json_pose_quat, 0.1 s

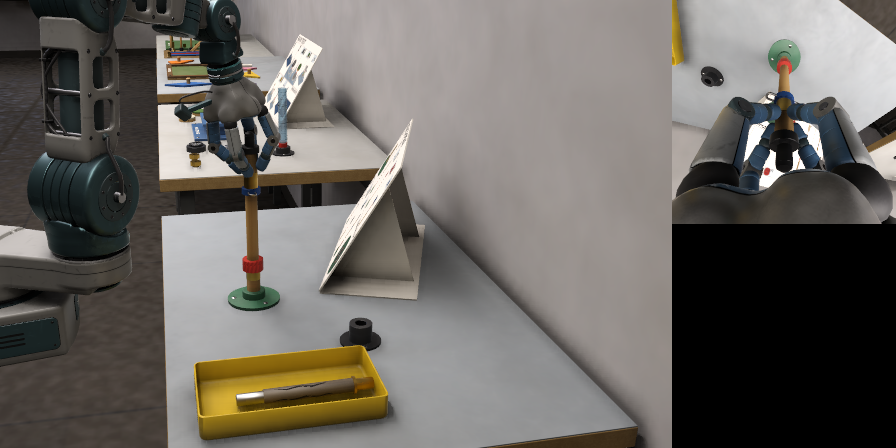R 499 109 272, 23 5 -97, 50 85 16, 20, tips 0 -19 157, 19 0 157, 0 20 157, -20 0 157. Base. Camera 107 -1155 642, 38 86 -35, 91 -40 1
{"arm": {"position": [0.499, 0.109, 0.272], "rotation": [0.104, 0.268, 0.956, 0.057], "gripper": 0.020, "thumb": [0.000, -0.019, 0.157], "index": [0.019, 0.000, 0.157], "middle": [0.000, 0.020, 0.157], "ring": [-0.020, 0.000, 0.157]}, "base": [0.000, 0.000, 0.000]}

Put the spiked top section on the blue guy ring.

{"arm": {"position": [0.499, 0.109, 0.271], "gripper": 0.023, "thumb": [0.000, -0.021, 0.157], "index": [0.021, 0.000, 0.157], "middle": [0.000, 0.022, 0.157], "ring": [-0.022, 0.000, 0.157]}}
